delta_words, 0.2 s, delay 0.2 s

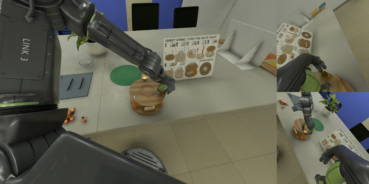R 436 166 191, 1 100 -3, -63 2 77, 36, tips 15 21 125, 23 72 125, 6 73 125, -10 40 66, -22 39 60. L 134 381 311, -2 100 -1, -88 -2 -47, 38, tips 15 -20 124, 24 -73 125, 6 -73 125, -10 -40 66, -22 -39 60. Base. Head 20 50. Camera 511, 0 77 64, 100 0 0

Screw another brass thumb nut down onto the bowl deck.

R right 0 tipaway 0 open 1t500500500i500500500m500500500r500500499l500500500 L right 1 up 1 away 1 ccw 41 open 1t500500500i500500500m500500500r500500500l500500500 B500500500
